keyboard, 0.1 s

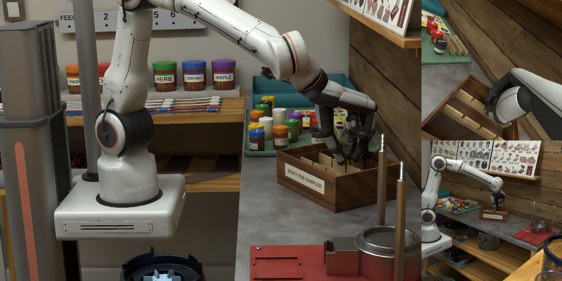R 284 430 1410, 12 99 5, 88 -14 45, 7, tips 21 51 176, 33 80 178, 9 80 177, -15 61 80, -31 59 73. Base. Camera 509, -1 26 96, 100 4 0

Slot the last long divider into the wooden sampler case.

> d2 r8 w17 e1 j1 z10 thumb 0 2 0 middle 0 1 1 ring 0 2 -2 little 1 -2 4
